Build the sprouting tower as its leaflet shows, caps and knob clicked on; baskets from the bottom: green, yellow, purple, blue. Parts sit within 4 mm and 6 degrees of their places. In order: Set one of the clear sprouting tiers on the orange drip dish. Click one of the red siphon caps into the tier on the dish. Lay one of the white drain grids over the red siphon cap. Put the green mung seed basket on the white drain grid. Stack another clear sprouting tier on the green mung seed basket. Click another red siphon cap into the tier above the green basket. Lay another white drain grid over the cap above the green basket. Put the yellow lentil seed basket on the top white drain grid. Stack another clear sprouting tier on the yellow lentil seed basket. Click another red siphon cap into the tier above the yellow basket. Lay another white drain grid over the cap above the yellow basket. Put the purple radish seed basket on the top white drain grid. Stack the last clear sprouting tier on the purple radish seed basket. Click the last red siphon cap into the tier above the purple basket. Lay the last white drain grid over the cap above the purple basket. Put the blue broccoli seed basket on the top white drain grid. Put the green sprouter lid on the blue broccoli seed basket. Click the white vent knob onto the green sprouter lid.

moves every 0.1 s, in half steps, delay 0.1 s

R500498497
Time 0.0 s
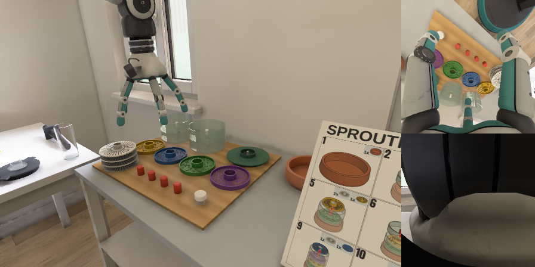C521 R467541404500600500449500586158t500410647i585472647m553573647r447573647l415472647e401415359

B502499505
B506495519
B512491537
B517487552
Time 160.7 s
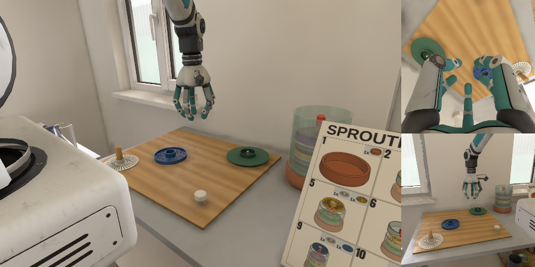C521 R493554434500600500426500567051t500467647i532489646m520527646r481527647l468489646e469435351

R394528522
R394528522
R394530522
R394532522
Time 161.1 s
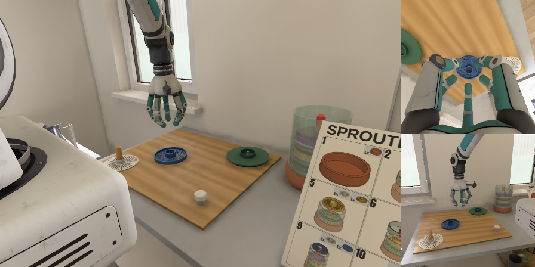C521 R470560440500600500426500567051t500467647i532489646m520527646r481527647l468489646e460438356

R395532523
R396532522500500500500
R396534522
R396536522
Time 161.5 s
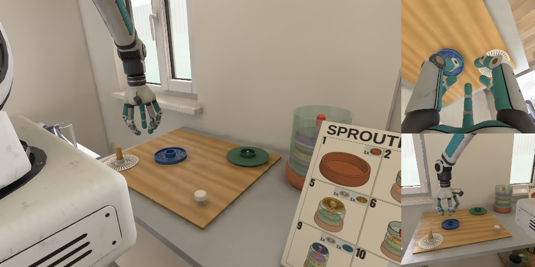C521 R447568445501600500426501567051t500467647i532489646m520527646r481527647l468489646e450444362

R400538520
R404538519
R422534517
R449528510
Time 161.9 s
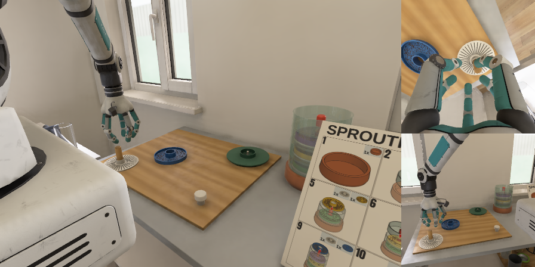C521 R426577450501600500426501567051t500467647i532490646m520527646r481527647l468489646e439453367

R475518502
R492506498
hold
hold
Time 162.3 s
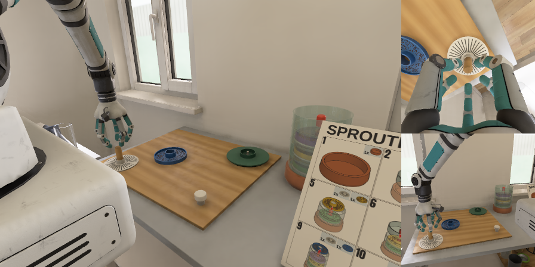C521 R421580451500600500426500567051t500467647i532489646m520527646r481527647l468489646e436458369

hold
hold
hold
R502496496
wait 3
R498516501t500504500i497501500m499498500r502497500l503501500
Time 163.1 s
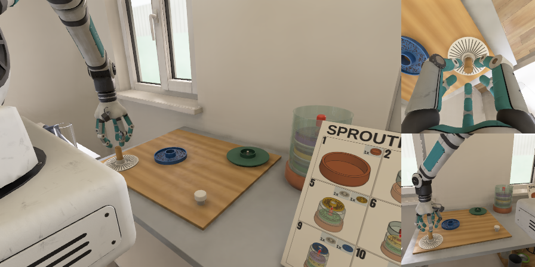C521 R421580451500600500426500567051t500467647i532489646m520527646r481527647l468489646e436458369

R498538501t500502499i498501499r502498499l502501499
R499566498t500505498i493502498m496494498r504494497l507502498
R499580498t500502500i498501500m499499500r501498500l502501500
R501570497t500505501i496501501m498497501r502496501l504501501
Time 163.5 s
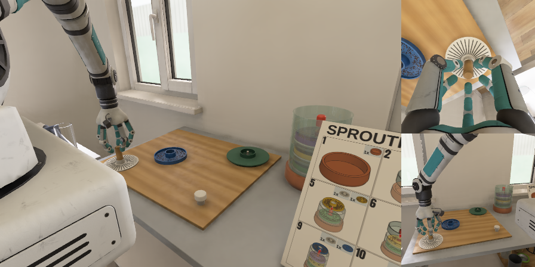C521 R421588452500600500426500567045t500470646i529490646m518525646r483524646l471490646e435464371

R501542497t500507501i495502501m497496501r503495501l505502501
R501516497t500510501i491503501m495493501r506492501l509503501
Rt500511500i489504500m493491500r507491500l511504500
R501498497t500503500i495502500m494491500r503496500l507503500
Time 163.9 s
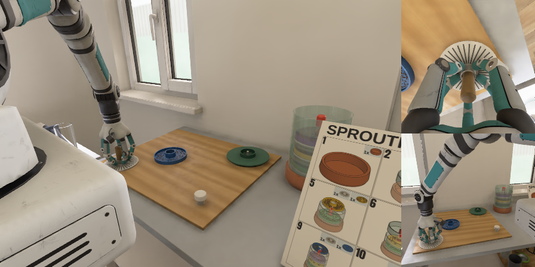C521 R421599452500600500426500567032t500477647i523492647m515521647r486519647l476492647e435471374

Rt500503499m498498499l502501499
R501498497t500507496i493502495m496494495r505493495l506502496
R501484497t500510495i488504494m493491493r508489493l511503494
R501464497
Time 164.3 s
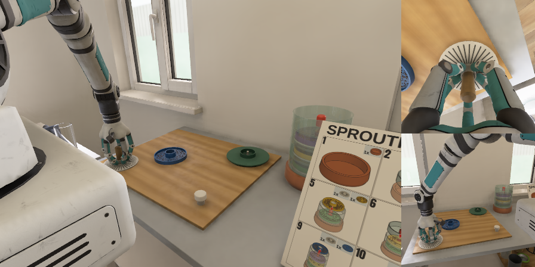C521 R421599452500600500426500567028t500479648i520493647m514519647r487518648l480494647e435471374

R501430497i490503495r508490494l510503495
R499406496
R503392498
R513396494
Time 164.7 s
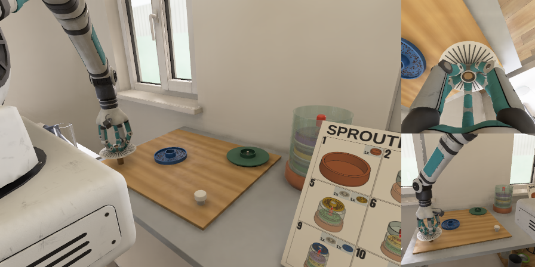C521 R421583452500600500426500567028t500480647i520494647m513518647r487518648l480494647e435462371

R540410487
R570424482
R591438477
R598448474
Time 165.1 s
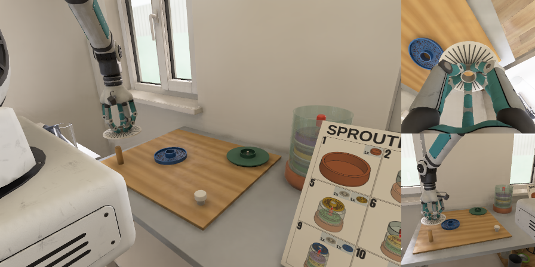C521 R432565449500600500426500567028t500480647i520494647m513518647r487518648l480494647e440448364

R603456473
R605460472
R605464472
R606466471
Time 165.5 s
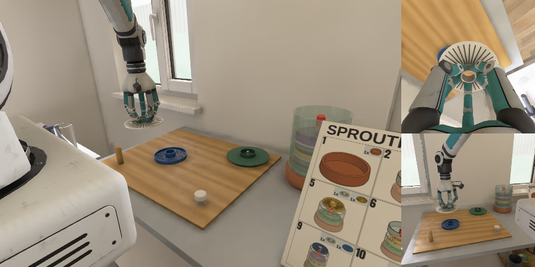C521 R454556444500600500426500567028t500480647i520494647m513518647r487518648l480494647e450439358

R607470473
R607472473
R609474472
R609474472
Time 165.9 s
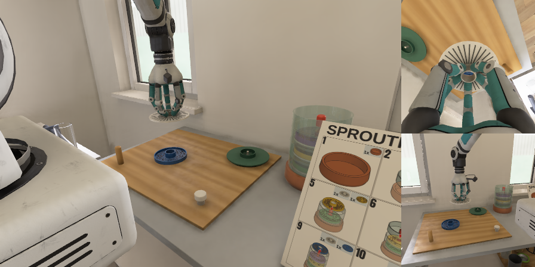C521 R477551438500600500426500567028t500480647i520494647m513518647r487518648l480494647e460435353

R609476472
R608478470
R609478472
R609480472
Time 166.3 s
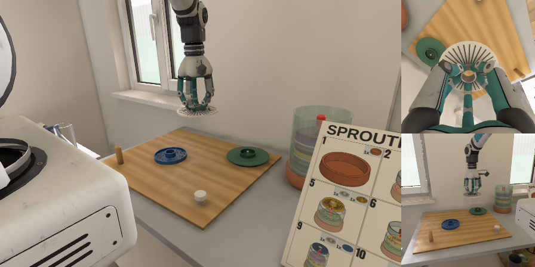C521 R501546433500600500426500567028t500480647i520494647m513518647r487518648l480494647e469433349

R609482472
R609484472
R609484472
R611484471
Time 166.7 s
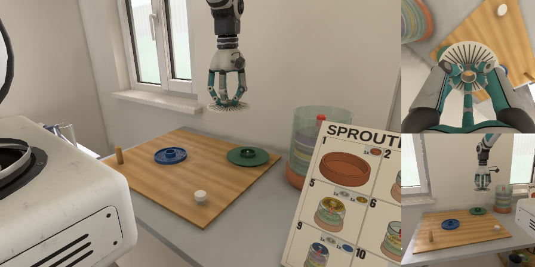C521 R524543427500600500426500567028t500480647i520494647m513518647r487518648l480494647e479435347

R611486471
R611488471
R609490472
R609490472
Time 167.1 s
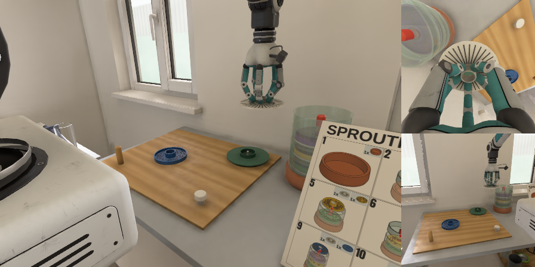C521 R548540421500600500426500567028t500480647i520494647m513518647r487518648l480494647e490440345

R611494471
R610498469
R606504471
R597508475m492492495l510502495
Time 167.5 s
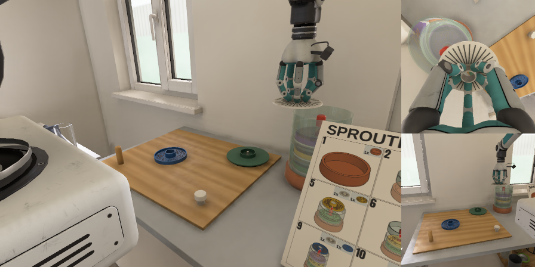C521 R572539416500600500426500567028t500480647i520494647m513518647r487518648l480494647e501450345

R570514482
R538516489
R514510493
hold
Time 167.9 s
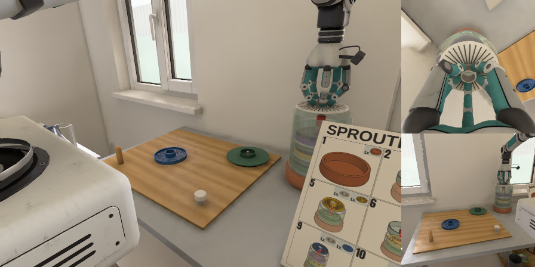C521 R585543412500600500426500567028t500480647i520494647m513519647r487518648l480493647e510462345

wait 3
R499498498
hold
R497498499m493491495r509491494
hold
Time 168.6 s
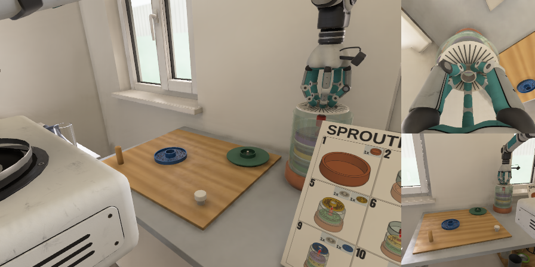C521 R585543412500600500426500567028t500480647i520494647m513519647r487518648l480493647e510462345

hold
hold
R502514496
R505532494
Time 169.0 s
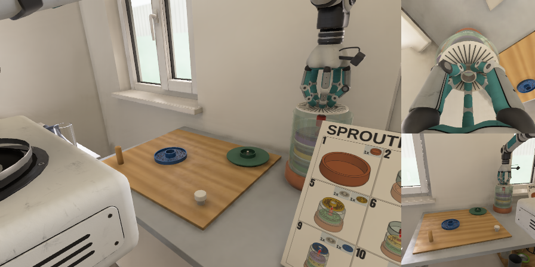C521 R585543413500600500426500567028t500480647i520494647m513519647r487518648l480494647e510462345

R504548495
R499554496
R498544497
R498528497
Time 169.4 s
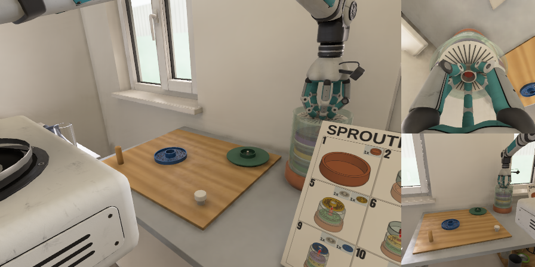C521 R586553412500600500426500567028t500480647i520494647m513519647r487518648l480494647e512466346

hold
R498502497
hold
hold
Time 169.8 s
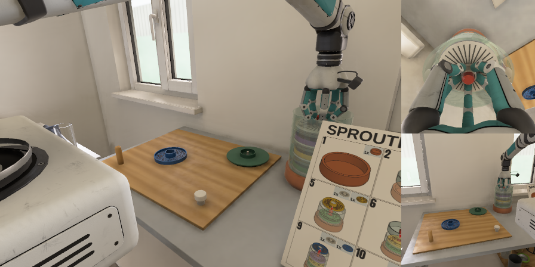C521 R585556412500600500426500567027t500480647i520494647m513518647r487518647l480494647e512467346

R501502497t500504498i495501498m496496498r505495497l505501498
Rt500501500i499500500m500499500r500499500l501500500
Rt500499500i501500500m500501500r500501500l499500500
R499500498m500501500r499501500
Rt500499500i501500500l499500500
R498498497t500499500m500501500r499501500l499499500
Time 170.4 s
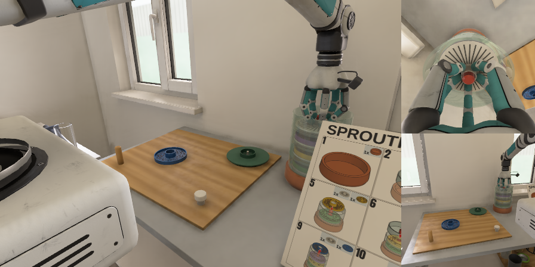C521 R586556412500600500426500567031t500478648i522493647m515520648r486519648l479493647e512468346

R498496497t500495499i504498499m503504499r497504499l495498499
R499490496t500490499i507497499m505507499r495507499l493497500
R501478497t500490499i509497499m506508499r494508499l490497500
R499464498t500491500i510497500m506508500r495507500l490497500
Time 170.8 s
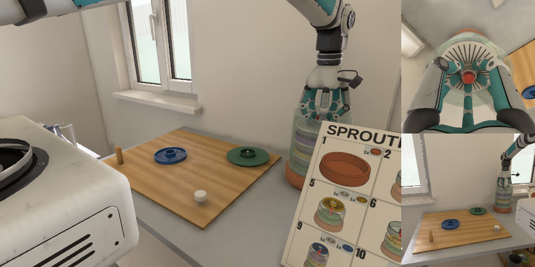C521 R586555412500600500426500567042t500471647i526491647m517524647r483523647l474491647e512467346

R494442499i506498500m503504500
R488424501t500499500i502499500m500499500r500501500l498500500
R466426511t500498500i503499500m501501500r499502500l497499500
R440446522t500497500i504499500m502502500r498503500l497499500
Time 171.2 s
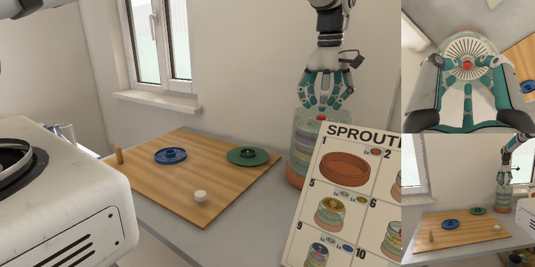C521 R584542413500600500426500568054t500465647i533489646m521529647r480528647l467489647e510462345

R415472531m502503500
R403494535
R401510536
R404520536
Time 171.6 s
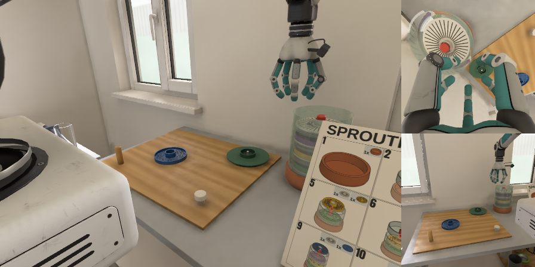C521 R566538420501600500426500567061t500462647i537488647m523531647r478531647l464488647e501450346

R404526536
R404528536
R404532534
R407534534
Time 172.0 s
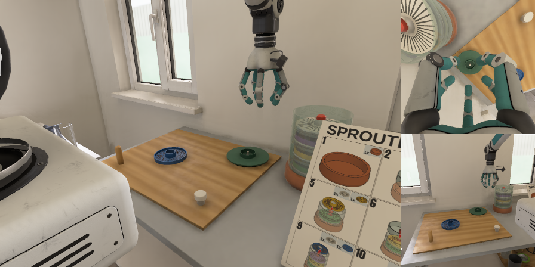C521 R545544429501600500426501567061t500462647i537488647m523531647r477531647l464488647e492446349

R407536534
R409538533
R409540533
R409540533
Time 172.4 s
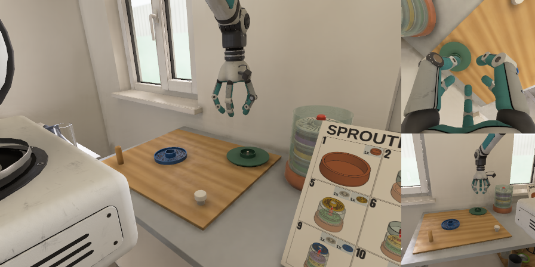C521 R525553437501600500426501567061t500462647i537488647m523531647r477531647l464488647e484445354

R409542533
R410544532
R412546534
R412546534
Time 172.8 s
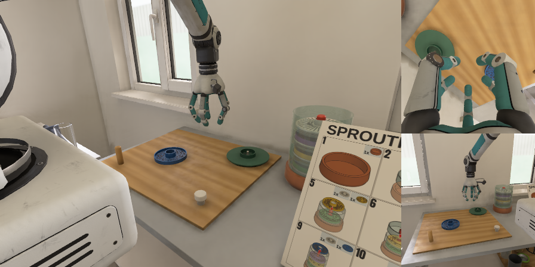C521 R505563444500600500426501567061t500462647i537488647m523531647r477531647l464488647e476449360

R413548532
R412548531
R413550532
R415552531
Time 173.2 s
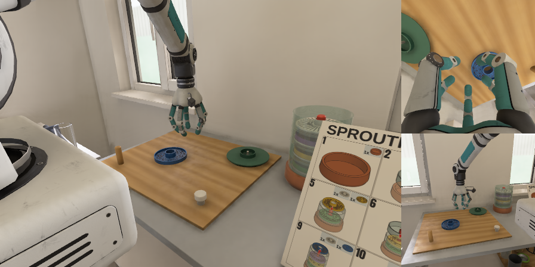C521 R486573452500600500426501567061t500462647i537488647m523531647r477531647l464488647e468456367

R421554530
R430550526
R451540517
R471526507
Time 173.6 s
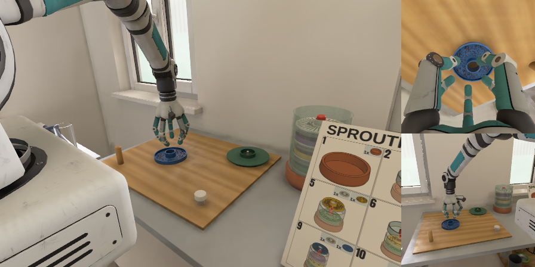C521 R470585459500600499426501567061t500462647i537488647m523531647r477531647l464488647e460466373

R488512501
hold
hold
hold
hold
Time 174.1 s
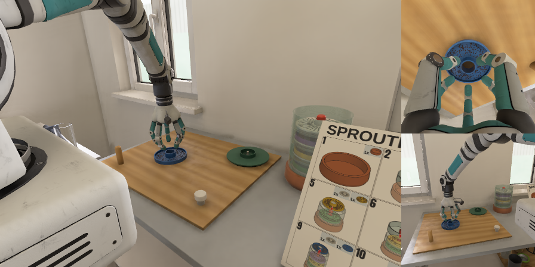C521 R468588460500600500426500567061t500462647i537488647m523531647r477531647l464488647e459469374

hold
R501496497
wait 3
R501508497t500504500i497501500m498497500r502497500l503501500
R499520498t500503499i497501499m498498499r502497499l503501499
R499538498t500506498i492502498m495493498r505493498l508503498
R500546500t500502500i498500500m499499500r501498500l502500500
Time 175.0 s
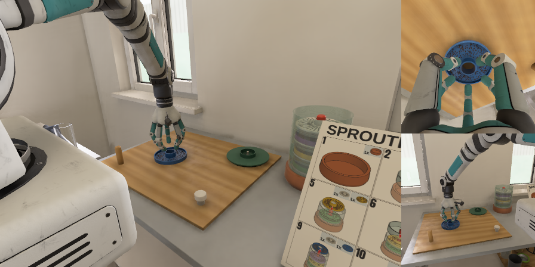C521 R468590460500600500426500567057t500465647i535489646m522530646r479530647l465489646e459471375

R501540497t500505501i496501501m498497501r502497501l504501501
R501524497t500507501i495502501m497496501r503496501l505501501
Rt500510500i491503500m494492500r506492500l509503500
R501502497t500508500i490504500m493491500r507491500l511504500
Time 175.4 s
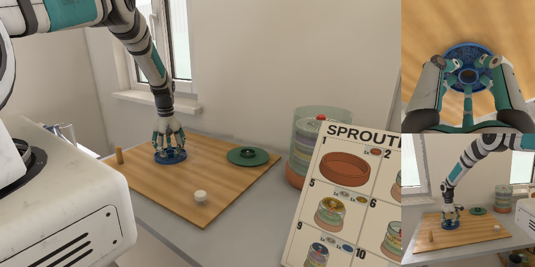C521 R468599460500600500426500567047t500470647i531490647m519526647r481526647l470490647e459477376

Rt500503500i491503500m496494500r503496500l505502500
Rt500503499i499501499m498498499r502497499l502501499
R501498497t500507496i493502495m495493495r505493495l507502495
R501484497t500511494i488504492m491488492r509488492l513504492
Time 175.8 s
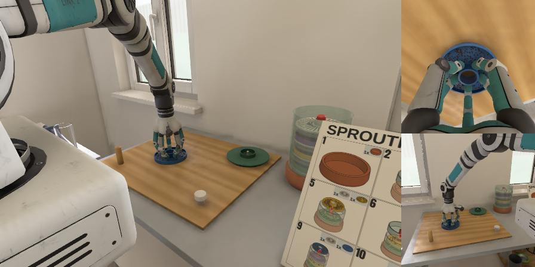C521 R468599460500600500426500567038t500474648i525492648m516522648r484522648l475492648e459478376

R504464495t500513493i485505492m489486491r511486491l516505492
R519434489t500512494m490487492r510486492l515505493
R536412482t500512495i487504494
R555406475
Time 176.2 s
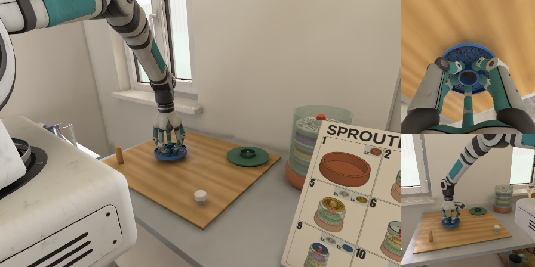C521 R469592459500600500426500567036t500475646i524492646m516521646r484521647l476492646e460472375

R571414469
R578422466
R583426465
R586430463
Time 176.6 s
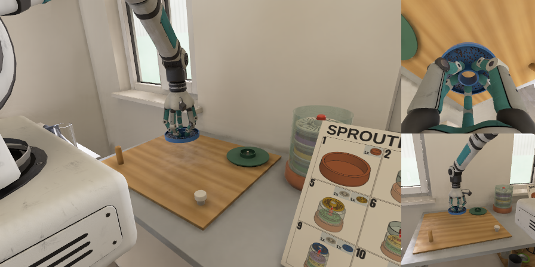C521 R483574453500600501426500567036t500475647i524492646m516521646r484521647l476492646e466457368

R589434461
R591440460
R594442460
R596446459
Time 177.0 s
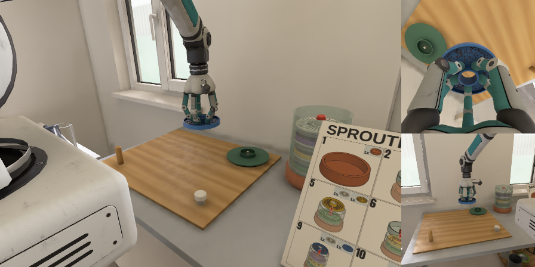C521 R502560446500600500426500567036t500475647i524492646m516521646r484521647l476492646e474448360

R597448461i487505494m489488493l515504493
R596450459
R598452460
R599456457
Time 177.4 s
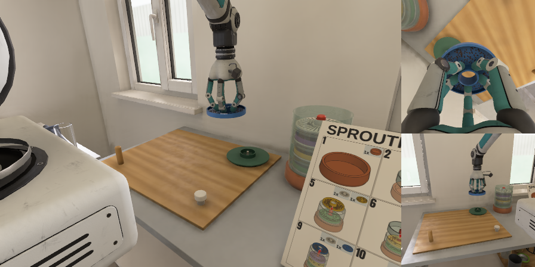C521 R523549438500600500426500567036t500475647i524492646m516521646r484521647l476492646e482444354

R599458457
R601462456
R602466457
R603470456
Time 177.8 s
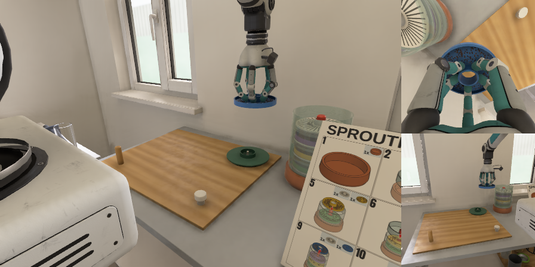C521 R545541429500600500426500567036t500475647i524492646m516522646r484521647l476492646e490444349

R603474456
R605480455
R605490455
R599510457
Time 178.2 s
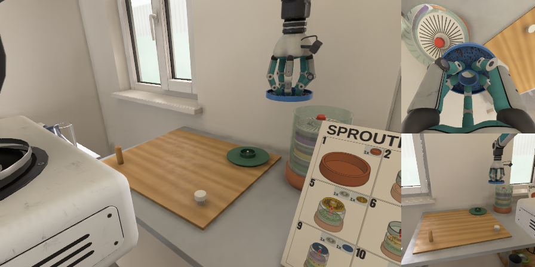C521 R567535420500600500426500567036t500475647i524492646m516522646r484521647l476492646e500450346

R585528461
R554536476
R524532489
R505518497
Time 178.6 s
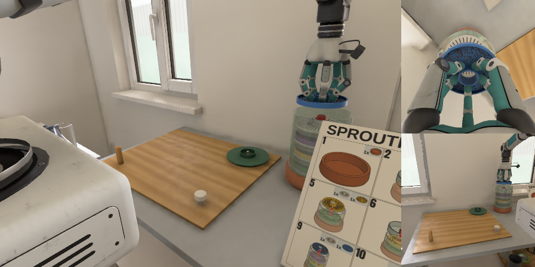C521 R585540413499600500426500567036t500475647i524492646m516522646r484521647l476492646e510462345

hold
Ri487503494r511487492
hold
hold
hold
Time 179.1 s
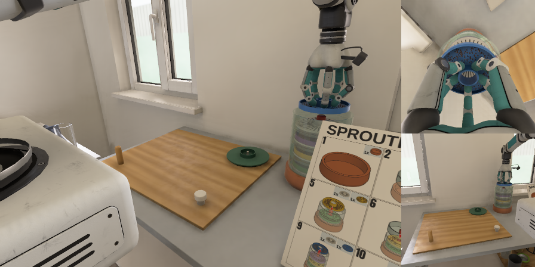C521 R586543412500600500426500567036t500475647i524492646m516522646r484521647l476492646e511463345

R496498498
hold
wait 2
R499508496
R498522494
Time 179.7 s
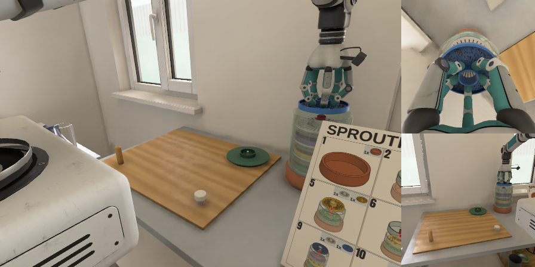C521 R585543413500600500426500567036t500475647i524492646m516522646r484521647l476492646e510463345

R498534494
R498538497
R499536498
R499526498
